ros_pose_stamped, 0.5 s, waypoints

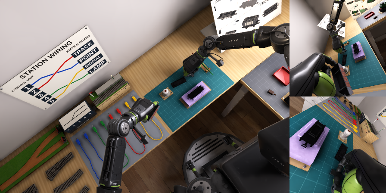R 526 -94 764, 1 5 -100, 4 100 5, 3, tips 17 32 107, 19 57 108, 6 43 74, -10 40 66, -22 39 60. L 414 208 941, 7 -19 -98, -36 91 -20, 58, tips 15 4 124, 15 -93 127, 7 -45 63, -10 -43 56, -22 -42 51. Base. Camera 151 237 1825, 36 -4 -93, -51 -84 -16
right_pose: {position: {x: 0.5259, y: -0.0936, z: 0.7642}, orientation: {x: 0.020, y: 0.999, z: 0.025, w: 0.004}}
right_gripper: {position: 0.0029}
right_thumb: {thumb_x: 0.0175, thumb_y: 0.0324, thumb_z: 0.1067}
right_index: {index_x: 0.0187, index_y: 0.0572, index_z: 0.1083}
right_middle: {middle_x: 0.0062, middle_y: 0.0433, middle_z: 0.0745}
right_ring: {ring_x: -0.0099, ring_y: 0.0399, ring_z: 0.0660}
right_little: {little_x: -0.0217, little_y: 0.0395, little_z: 0.0596}
left_pose: {position: {x: 0.4143, y: 0.2081, z: 0.9412}, orientation: {x: -0.186, y: 0.977, z: -0.099, w: 0.015}}
left_gripper: {position: 0.0577}
left_thumb: {thumb_x: 0.0150, thumb_y: 0.0038, thumb_z: 0.1245}
left_index: {index_x: 0.0150, index_y: -0.0931, index_z: 0.1265}
left_middle: {middle_x: 0.0066, middle_y: -0.0447, middle_z: 0.0628}
left_ring: {ring_x: -0.0102, ring_y: -0.0426, ring_z: 0.0559}
left_little: {little_x: -0.0221, little_y: -0.0417, little_z: 0.0506}
base: {forward: 0.0000, left: 0.0000, turn_left: 0.000}

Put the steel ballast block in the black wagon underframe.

right_pose: {position: {x: 0.5259, y: -0.0936, z: 0.7742}, orientation: {x: 0.020, y: 0.999, z: 0.028, w: 0.001}}
right_gripper: {position: 0.0009}
right_thumb: {thumb_x: 0.0180, thumb_y: 0.0373, thumb_z: 0.1042}
right_index: {index_x: 0.0194, index_y: 0.0526, index_z: 0.1059}
right_middle: {middle_x: 0.0063, middle_y: 0.0434, middle_z: 0.0693}
right_ring: {ring_x: -0.0098, ring_y: 0.0400, ring_z: 0.0601}
right_little: {little_x: -0.0205, little_y: 0.0395, little_z: 0.0551}
left_pose: {position: {x: 0.4138, y: 0.2081, z: 0.9413}, orientation: {x: -0.186, y: 0.977, z: -0.099, w: 0.015}}
left_gripper: {position: 0.0436}
left_thumb: {thumb_x: 0.0153, thumb_y: -0.0063, thumb_z: 0.1253}
left_index: {index_x: 0.0147, index_y: -0.0848, index_z: 0.1276}
left_ring: {ring_x: -0.0106, ring_y: -0.0421, ring_z: 0.0564}
left_little: {little_x: -0.0216, little_y: -0.0417, little_z: 0.0509}
base: {forward: 0.0001, left: 0.0000, turn_left: 0.000}
